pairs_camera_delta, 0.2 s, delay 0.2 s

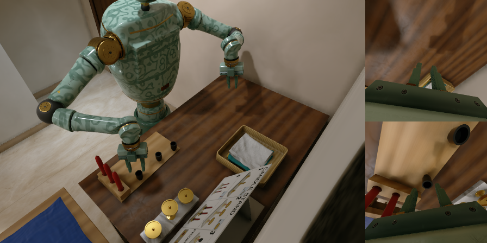R -191 196 953, 4 83 55, 100 -7 3, 45. L 255 -183 1167, 17 77 62, 95 4 -31, 24. Base. Camera 897, -2 -69 -72

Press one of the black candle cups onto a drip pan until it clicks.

R: position x=+0 y=+4 z=+4 rotation rx=+0.1 ry=+0.0 rz=+0.0
